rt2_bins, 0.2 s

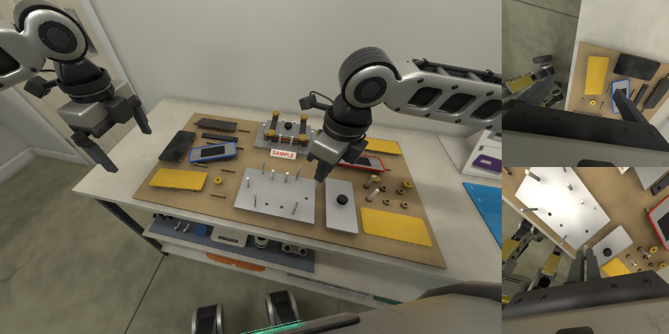R 340 -208 151, -1 -1 -100, 60 -80 0, 7. L 454 197 192, 0 1 -100, 92 -39 0, 110. Base. Head -10 50. Camera 116 -13 476, 63 -11 -77, -17 -99 0

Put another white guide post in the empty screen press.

0 134 170 128 128 128 128 255 128 128 128 128 128 128 0 128 128 128 128 128
